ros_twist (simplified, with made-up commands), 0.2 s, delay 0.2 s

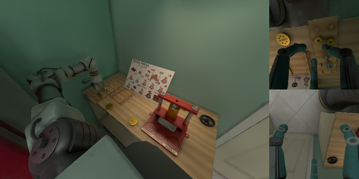R 399 -287 191, 0 0 -100, 37 93 0, 142, tips 0 -82 147, 71 41 147, -71 41 147. L 308 687 104, 0 -1 -100, -44 90 -1, 47, tips 0 32 147, 28 -16 147, -27 -16 146. Base. Head 44 39. Camera 86 61 596, 56 53 -64, 69 -72 0

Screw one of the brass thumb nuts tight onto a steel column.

right_twist: {linear: {x: 0.000, y: 0.000, z: 0.000}, angular: {x: 0.00, y: 0.00, z: 0.00}}
right_gripper: {position: 0.142}
right_thumb: {thumb_x: 0.000, thumb_y: 0.000, thumb_z: 0.000}
right_index: {index_x: 0.000, index_y: 0.000, index_z: 0.000}
right_middle: {middle_x: 0.000, middle_y: 0.000, middle_z: 0.000}
left_twist: {linear: {x: 0.003, y: 0.000, z: -0.012}, angular: {x: 0.00, y: 0.00, z: 0.00}}
left_gripper: {position: 0.048}
left_thumb: {thumb_x: 0.000, thumb_y: 0.000, thumb_z: 0.000}
left_index: {index_x: 0.000, index_y: 0.000, index_z: 0.000}
left_middle: {middle_x: 0.000, middle_y: 0.000, middle_z: 0.000}
cmd_vel: {linear: {x: 0.000, y: 0.000}, angular: {z: 0.00}}
head: {pan: 0.00, tilt: 0.00}
